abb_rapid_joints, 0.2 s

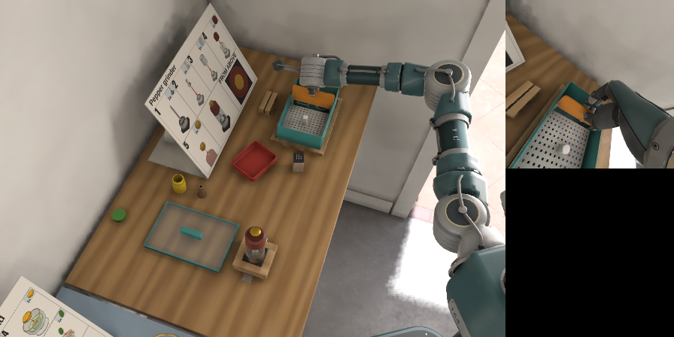R joints 74 114 -89 83 57 -81 99, 153 -773 99, -3 -4 -100, -53 -84 5, 0, tips 15 41 124, 23 53 125, 6 53 125, -10 43 56, -22 42 51. Torso joints 605. Base. Camera 570 196 1205, -13 -55 -82, -97 23 0
MoveAbsJ [74.2,113.8,-88.9,83.2,57.3,-81.2,98.8], vmax, fine, tool0;
g_MoveTo 0.0;
Set_thumb [15.1,40.8,123.7];
Set_index [23.4,53.4,124.8];
Set_middle [6.4,53.4,124.8];
Set_ring [-10.1,43.3,55.6];
Set_little [-22.0,42.1,50.8];
Set_torso [604.7];
Set_base [0.0,0.0,0.0];

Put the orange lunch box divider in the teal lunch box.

MoveAbsJ [73.8,112.7,-92.6,82.5,57.4,-78.1,101.4], vmax, fine, tool0;
Set_thumb [18.0,60.2,114.9];
Set_index [21.7,43.6,120.9];
Set_middle [5.5,43.8,119.5];
Set_ring [-10.2,43.6,55.5];
Set_little [-21.6,42.1,50.7];
Set_base [-0.1,0.0,0.0];
